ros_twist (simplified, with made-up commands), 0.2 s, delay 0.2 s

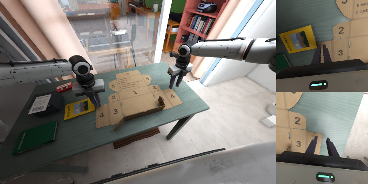R 539 -357 844, 2 -7 -100, 10 -99 7, 40. L 491 152 843, 0 6 -100, 10 -99 -6, 11. Base. Head -12 49. Camera 146 -16 1297, 65 -14 -75, -21 -98 0

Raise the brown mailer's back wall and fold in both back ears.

right_twist: {linear: {x: -0.076, y: -0.036, z: -0.076}, angular: {x: 0.00, y: 0.00, z: 0.00}}
right_gripper: {position: 0.000}
left_twist: {linear: {x: -0.082, y: 0.054, z: -0.078}, angular: {x: 0.00, y: 0.00, z: 0.00}}
left_gripper: {position: 0.000}
cmd_vel: {linear: {x: 0.000, y: 0.000}, angular: {z: 0.00}}
head: {pan: 0.00, tilt: 0.00}
